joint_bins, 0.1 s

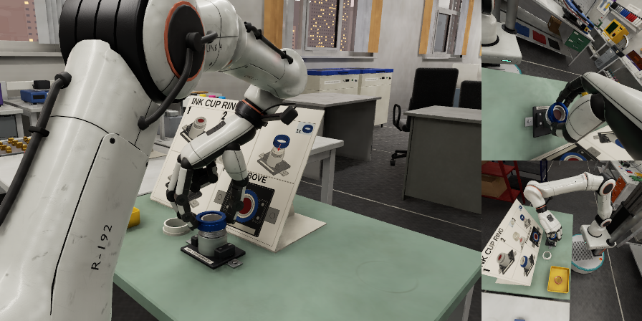R joints -7 26 76 -12 123 -167, 558 160 78, 1 0 -100, -65 76 -1, 49, tips 21 30 176, 34 101 178, 9 100 177, -14 61 79, -31 59 72. Torso joints 296. Camera -11 -232 371, 84 48 -26, 50 -87 1

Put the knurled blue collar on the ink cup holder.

127 128 124 124 131 129 65 128 128 128 128 128 128 128 128 128 128 128 128 128 128 128 128
